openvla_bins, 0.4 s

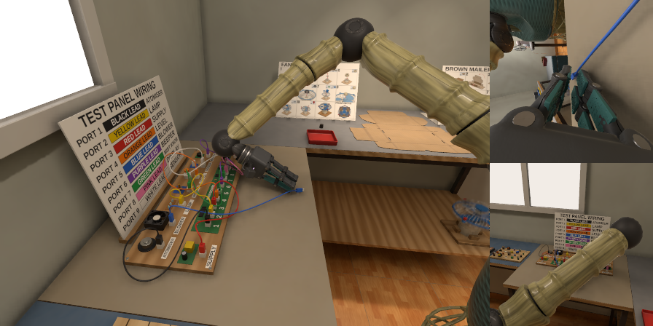R 138 59 762, 85 52 3, -35 53 77, 13. Camera 462, 0 -86 -51

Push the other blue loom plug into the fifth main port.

129 128 120 226 138 146 30
